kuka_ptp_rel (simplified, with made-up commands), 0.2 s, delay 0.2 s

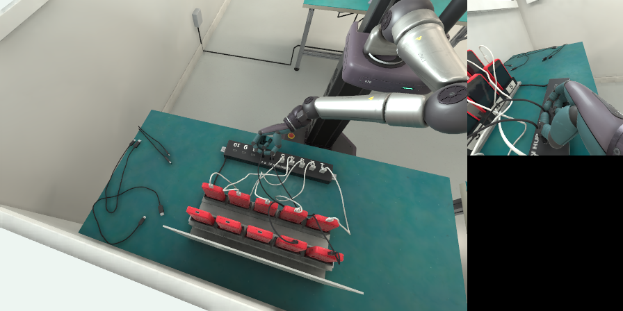R joints -8 84 -46 123 9 -58 124, 432 -312 57, 79 -8 -61, -10 -100 0, 0, tips 18 37 106, 19 57 107, 6 43 75, -10 40 66, -21 39 60. Torso joints 743. Base. Camera 789 -274 754, -42 -18 -89, -29 96 -6

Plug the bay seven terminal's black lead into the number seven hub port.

PTP_REL {A1 -0.17, A2 0.49, A3 -0.01, A4 -0.20, A5 0.23, A6 0.04, A7 0.29}
SET_torso({t1 -0.8})
